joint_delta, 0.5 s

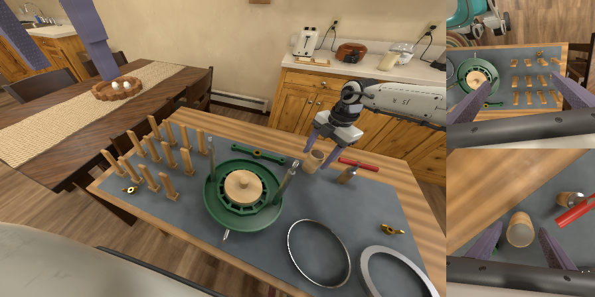R joints 100 17 -124 51 -62 73 -102, 614 -196 78, 0 0 -100, -78 -63 0, 76. L joints -1 135 36 99 143 -107 33, 315 308 444, 0 0 -100, 0 100 0, 128. Torso joints 370. Base. Head 17 46. Camera 147 24 520, 67 21 -72, 29 -96 0

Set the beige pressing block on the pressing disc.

R500501500501499499501464
